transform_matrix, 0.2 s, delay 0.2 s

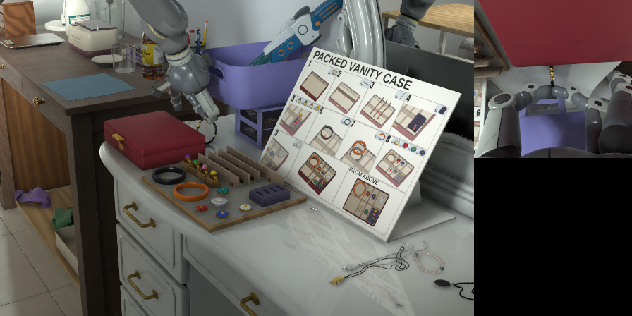R 687 382 77, 41 13 -90, -9 99 10, 0, tips 0 -13 158, 30 107 170, 0 8 161, -30 106 170. Camera 101 -1038 613, 39 83 -39, 91 -42 2
matrix: -0.908 -0.088 0.410 0.687 -0.037 0.991 0.132 0.382 -0.418 0.105 -0.903 0.077; gripper: 0.000; thumb: 0.000 -0.013 0.158; index: 0.030 0.107 0.170; middle: 0.000 0.008 0.161; ring: -0.030 0.106 0.170

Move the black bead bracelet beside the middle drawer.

matrix: -0.910 -0.086 0.406 0.675 -0.036 0.991 0.128 0.380 -0.413 0.102 -0.905 0.131; gripper: 0.001; thumb: 0.000 -0.010 0.156; middle: 0.000 0.002 0.158; ring: -0.030 0.107 0.170
